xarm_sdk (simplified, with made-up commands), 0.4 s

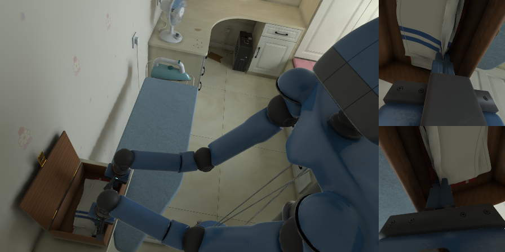R 663 -62 989, 26 0 -96, 96 0 26, 4. L 664 107 990, 26 0 -96, -96 0 -26, 4. Base. Camera 403 446 2036, -2 -66 -75, -98 -13 14
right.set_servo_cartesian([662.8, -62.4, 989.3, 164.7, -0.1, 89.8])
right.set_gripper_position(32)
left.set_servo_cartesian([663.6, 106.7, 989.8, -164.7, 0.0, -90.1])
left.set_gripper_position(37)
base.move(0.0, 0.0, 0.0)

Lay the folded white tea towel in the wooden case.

right.set_servo_cartesian([663.1, -62.6, 989.0, 164.8, -0.1, 89.8])
right.set_gripper_position(176)
left.set_servo_cartesian([663.6, 106.9, 989.9, -164.8, 0.1, -90.1])
left.set_gripper_position(182)
